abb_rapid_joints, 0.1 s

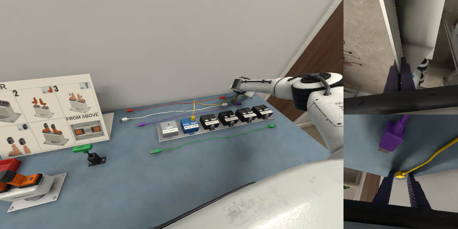R joints 84 52 -121 49 46 -52 -78, 583 -730 867, 27 -77 -57, 94 34 0, 33. L joints 70 112 -119 69 125 -82 -141, 18 616 808, -21 -49 -85, 96 5 -27, 3. Torso joints 362. Base. Head -20 46. Camera 145 -27 1333, 65 -24 -72, -34 -94 0
T_ROB_R: MoveAbsJ [83.9,52.0,-121.5,48.8,46.4,-52.2,-78.0], vmax, fine, tool0;
T_ROB_R: g_MoveTo 32.9;
T_ROB_L: MoveAbsJ [70.3,111.8,-119.0,68.8,125.2,-82.3,-141.4], vmax, fine, tool0;
T_ROB_L: g_MoveTo 2.8;
Set_torso [362.3];
Set_base [0.0,0.0,0.0];
Set_head [-20.1,45.9];

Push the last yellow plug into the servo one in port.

T_ROB_R: MoveAbsJ [83.7,51.9,-121.5,48.4,46.6,-52.1,-78.1], vmax, fine, tool0;
T_ROB_R: g_MoveTo 0.0;
T_ROB_L: MoveAbsJ [70.2,111.9,-118.7,69.0,125.0,-82.5,-141.2], vmax, fine, tool0;
T_ROB_L: g_MoveTo 0.4;
Set_head [-20.0,45.8];
